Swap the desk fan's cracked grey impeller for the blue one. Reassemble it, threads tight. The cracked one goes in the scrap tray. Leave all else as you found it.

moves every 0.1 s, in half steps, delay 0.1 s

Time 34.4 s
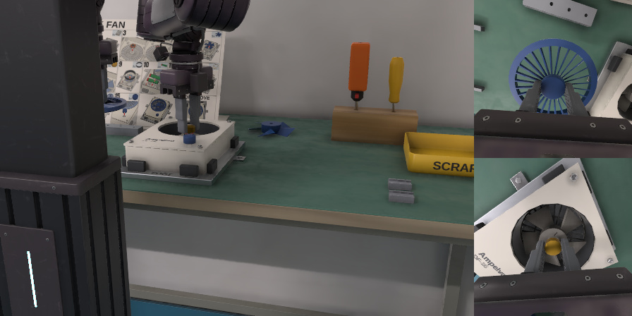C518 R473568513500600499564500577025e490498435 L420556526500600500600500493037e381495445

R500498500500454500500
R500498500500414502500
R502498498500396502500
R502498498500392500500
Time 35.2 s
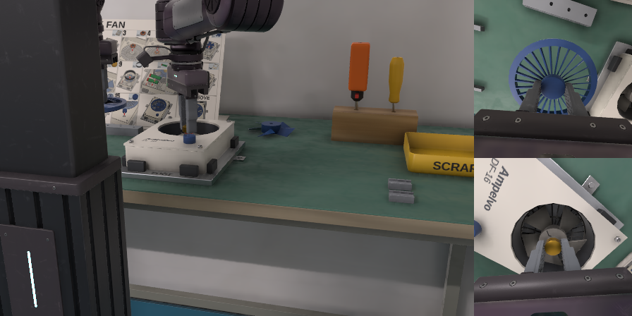C518 R473568513500600500454500589025e501499431 L420556526500600500600500493037e381495445

R502498500500390500500
R502498500500390500500
R502498500500392500500
R502498500500392500500
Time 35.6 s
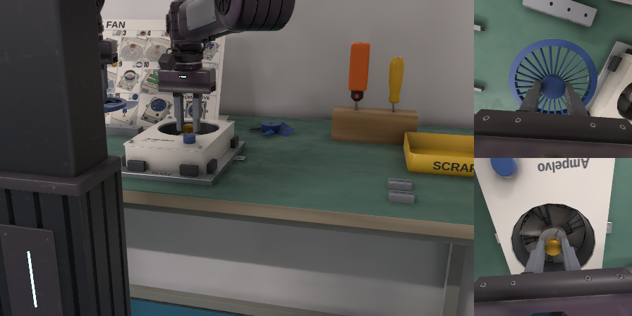C518 R473568513500600500401500515025e505499430 L420555526500600500600500493037e381495445

R500498500500392500500
R500498500500392500500
R500498500500390500500
R500498500500390500500
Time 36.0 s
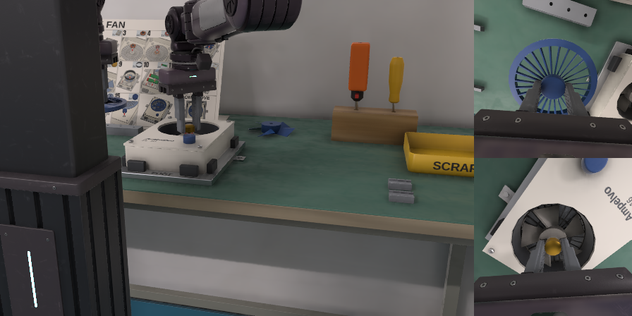C518 R473568513500600500422500438025e507499431 L420555526500600500600500493037e381495445

R500498500500392500500
R500498500500392500500
R500498500500392500500
R500498498500392500500
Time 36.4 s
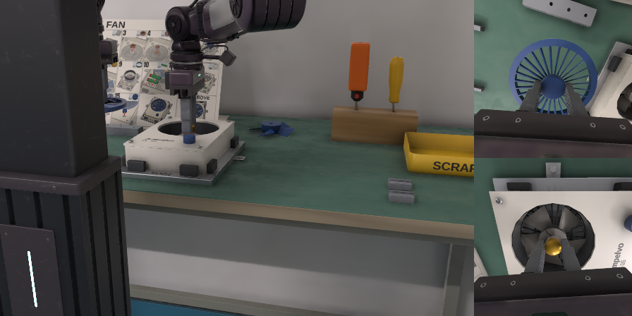C518 R473568513500600500484500401025e509499434 L420556526500600500600500493037e381495445

R500498498500392500500
R500498498500392500500
R500498498500392500500
R500498500500392500500
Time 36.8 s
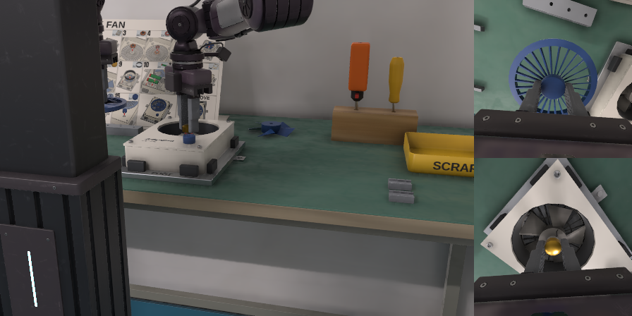C518 R473568513500600500570500429025e512499441 L420556526500600500600500493037e380495445

R500498500500394500500
R500498500500394500500
R500498500500392500500
R502498498500400500512e535482543
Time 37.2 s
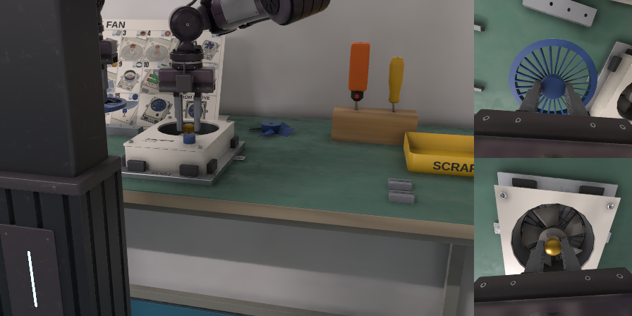C518 R473568513500600500600500494025e520496452 L420555526500600500600500493037e380495445

R502498498500440500500
R500498498500480500500
hold
hold
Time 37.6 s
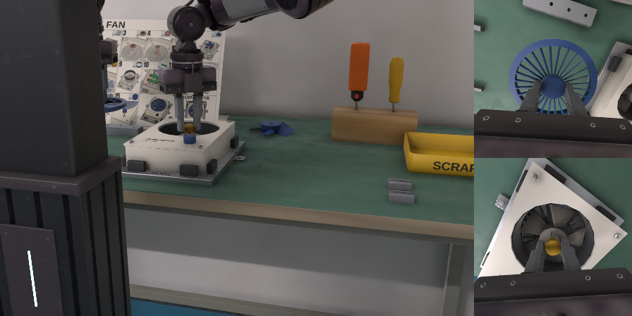C518 R473568513500600500591500541025e525494458 L420556526500600500600500493037e380495445

hold
hold
hold
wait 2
R500500498500546500500
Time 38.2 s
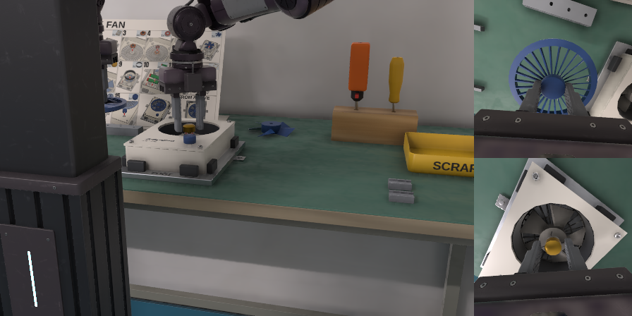C518 R473568513500600499591500540037e525494458 L420556526500600500600500493037e380495445

R500500498500590500500
R498498498500604500500e456520453
R500498498500606498500
R500500496500608498500
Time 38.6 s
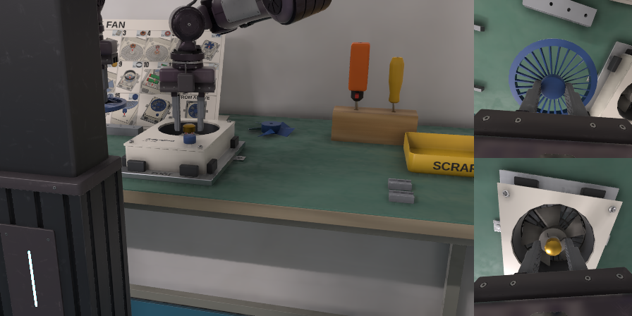C518 R473568513499600499599500487037e519497451 L420555527500600500600500493037e380495445

R500500498502606498500
R500498500502604500500
R500498500500604500500
R500500498500606500500
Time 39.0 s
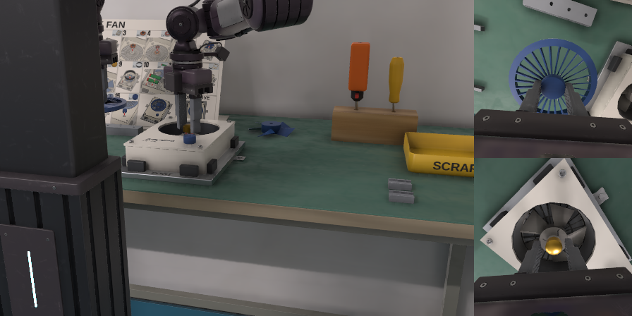C518 R473568513500600499566500425037e512499441 L420556526500600500600500493037e380495445

R500500498502606498500
R502498498502604498500
R500498498500604500500
R500498498500606500500
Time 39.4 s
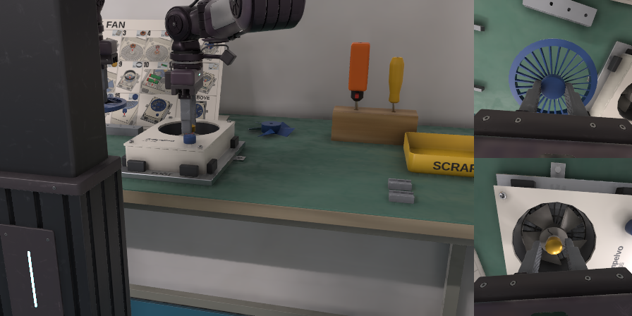C518 R473568513500600500481500402037e509499435 L420556526500600500600500493037e380495445

R500500498502606500500
R500500498502606500500
R500498498500606498500
R500498498500604500500
